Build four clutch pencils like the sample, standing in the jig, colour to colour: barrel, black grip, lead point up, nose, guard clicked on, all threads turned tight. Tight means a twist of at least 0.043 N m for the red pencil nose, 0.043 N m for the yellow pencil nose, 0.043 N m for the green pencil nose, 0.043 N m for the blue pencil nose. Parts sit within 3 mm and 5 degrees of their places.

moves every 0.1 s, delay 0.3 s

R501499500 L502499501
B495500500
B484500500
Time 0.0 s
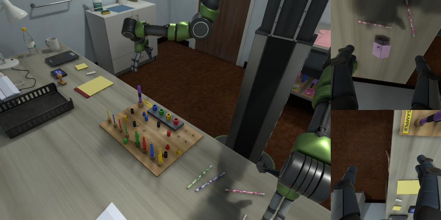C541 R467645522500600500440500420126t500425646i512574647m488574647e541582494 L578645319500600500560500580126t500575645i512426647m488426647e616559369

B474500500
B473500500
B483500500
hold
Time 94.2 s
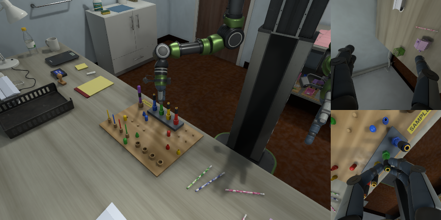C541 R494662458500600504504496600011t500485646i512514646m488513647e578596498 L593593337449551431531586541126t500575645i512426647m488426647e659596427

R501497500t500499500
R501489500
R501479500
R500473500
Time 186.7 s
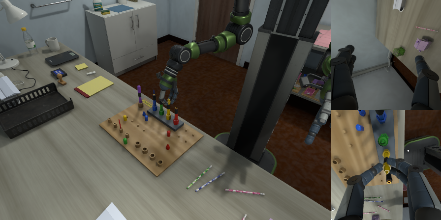C541 R503657450500600500570500572009t500486646i512511647m488513647e589594506 L593593337449551431531586541126t500575645i512426647m488426647e659596427

R500499500499426499500
R500499500500425499500i500502500
R500499501500425499500
R501498501500436499500t500506500i500495500m500494500
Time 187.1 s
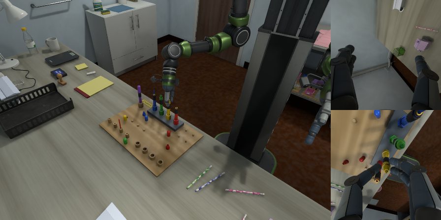C541 R504657450500600501509499600018t500481646i512516647m488517647e584595501 L593593337449551431531586541126t500575645i512426647m488426647e659596426

R501498501500458498500
R501499501500491499500t500506500i500495500m500494500
R500500501500528500500t500506500i500495500m500494500
R501500501500556500500t500500499i500495500m500499499
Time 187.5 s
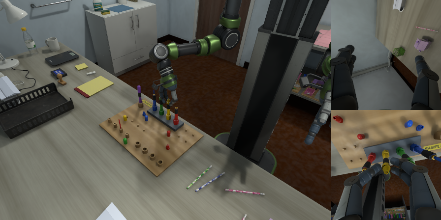C541 R503657450499600500430499571018t500482646i512517647m488517647e571596496 L593593337449551431531586541126t500575645i512426647m488426647e659596427

R501500501500571500500t500500499i500495500m500499499
R501500500500575500500t500504498i500499499m500496498
R501500500500576501500t500509498i500499499m500493498
R501500500500574502500t500511497i500497498m500491498
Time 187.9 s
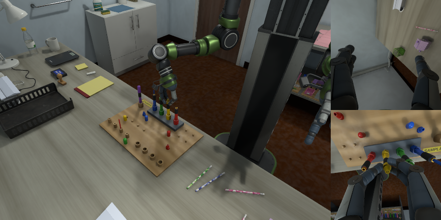C541 R503657450500600500440500580009t500486646i512511647m488513648e573596496 L593593337449551431531586541126t500575645i512426647m488426647e659596427

R501500500499568502500i500495498
R500499500499561502500t500507497m500493498
R500499500499544502500t500503499i500498499m500497499
R499499500499523502500t500499500i500501500m500500499
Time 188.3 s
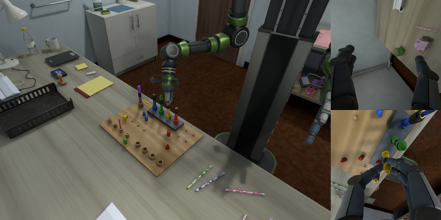C541 R503657450501600501524498597007t500488646i512511647m488513647e585595502 L593593337449551431531586541126t500575645i512426647m488426647e659596427

R500499500500495501500t500498500i500502500m500502499
R501499500500469500500t500497500i500503500m500503500
R501499500500451500500t500496500i500504500m500504500
R501499500500438500500t500495500i500506500m500505500
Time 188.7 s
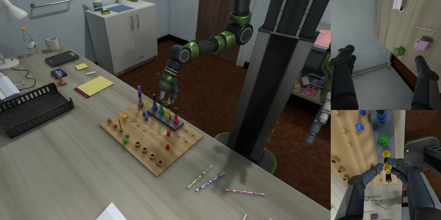C541 R503657450500600500573500569008t500487646i512511647m488513648e589594506 L593593337449551431531586541126t500575645i512426647m488426647e659596427

R500499500499431500500m500503500
R500499500499427500500i500503500
R500499500499425499500
R500499501500425499500
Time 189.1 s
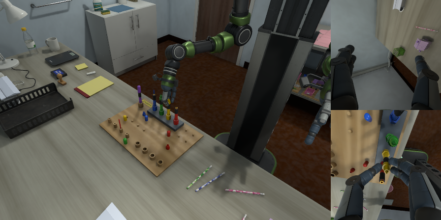C541 R504657450500600501535499594016t500483646i512515647m488517647e587595503 L593593337449551431531586541126t500575645i512426647m488426647e659596426

R500498501500430499500t500506500i500495500m500493500
R501498501500451498500
R501498501500479499500t500506500i500495500m500493500
R501500501500518499500t500506500i500494500m500493499
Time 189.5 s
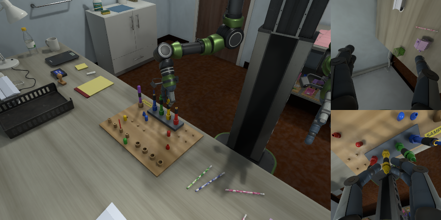C541 R504658450499600500451499587020t500481646i512518647m488518647e575596497 L593593337449551431531586541126t500575645i512426647m488426647e659596427

R501500501500549500500t500501499i500494500m500498499
R501500501500568500500i500494500
R501500500500575501500t500504498i500499499m500496498
R501500500500576501500t500509498i500498499m500494498
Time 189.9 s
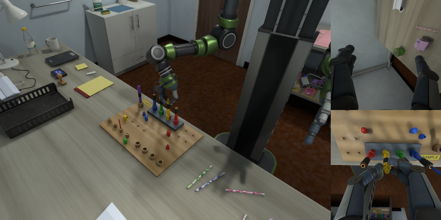C541 R503657450500600500424500565010t500486646i512513647m488513648e569596495 L593593337449551431531586541126t500575645i512426647m488426647e659596427

R501500500500575501500t500512496i500497497m500492497
R500500500499569502500t500510497i500495498
R500500500499564502500m500491497
R500499500499550502500t500504499i500497499m500495499
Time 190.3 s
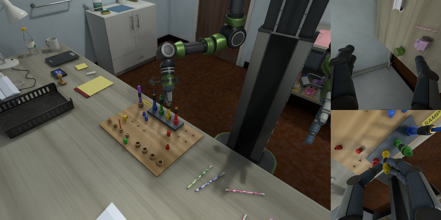C541 R503657450501600501496499600008t500486646i512510647m488512647e582595500 L593592337449551431531586541126t500575645i512426647m488426647e659596427

R500498499499530502500t500501500i500499500m500499500
R500499500499503501500t500498500i500501500m500501500
R501499500500476501500t500497500i500503500m500503500
R501500501500456500500t500496500i500504500m500504500
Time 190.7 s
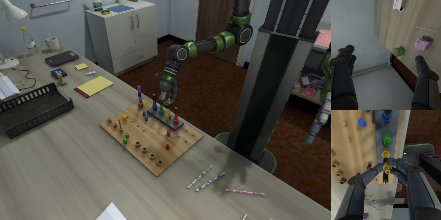C541 R503657450501600500566499575007t500488646i512511647m488513647e589594505 L593593337449551431531586541126t500575645i512426647m488426647e659596427

R501499501500442500500t500495499i500507499m500506499
R500499500499433500500i500505500m500504499
R500498500499428500500m500502499
R500499500499425499500
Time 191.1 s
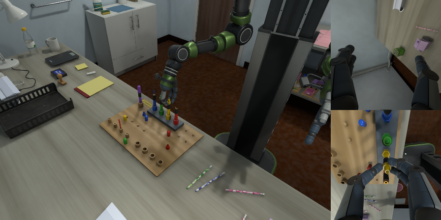C541 R504657450500600501555499583012t500484646i512513647m488515648e589594505 L593593337449551431531586541126t500575645i512426647m488426647e659596426

R500499501500425499500m500499500
R500499501500426499500t500502500i500497500m500497500
R501498500500444499500t500504500i500495500m500495500
R501498500t500504500i500495500m500495500
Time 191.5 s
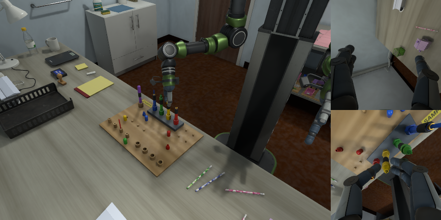C541 R504657450499600500478499598020t500481645i512518647m488519647e580596499 L593593337449551431531586541126t500575645i512426647m488426647e659596427

R501499501500507499500t500504500i500495500m500495500
R500500501500541500500t500504500i500495500m500495500
R501500501500564500500t500505500i500495500m500495500
R501500501500574500500t500501500i500499500m500499500
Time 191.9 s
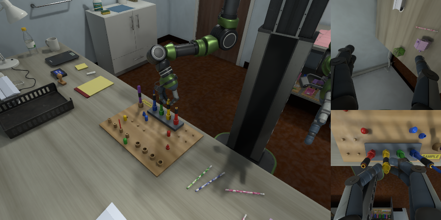C541 R504657450500600500420500561013t500484645i512514647m488515647e569596495 L592593337449551431531586541126t500575645i512426647m488426647e659596427

R501500501500576501500t500503498i500498498m500497498
R501500500500576501500t500506497i500495497m500495497
R501500500499571502500t500507497
R500500500499565502500m500495498
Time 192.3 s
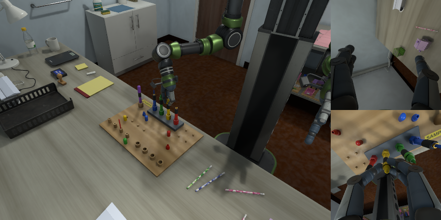C541 R503657450500600501467499594008t500486646i512511647m488512647e577596498 L593592337449551431531586541126t500575645i512426647m488426647e659596427

R500499500499556502500
R499499499499537502500
R500499499499519502500
hold
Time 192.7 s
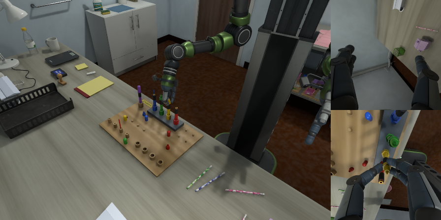C541 R504658450501600501549499587007t500486645i512510646m488511646e588594504 L593593337449551431531586541126t500575645i512426647m488426647e659596427

hold
hold
hold
R500499501500499500500t500504499i500497499m500497499
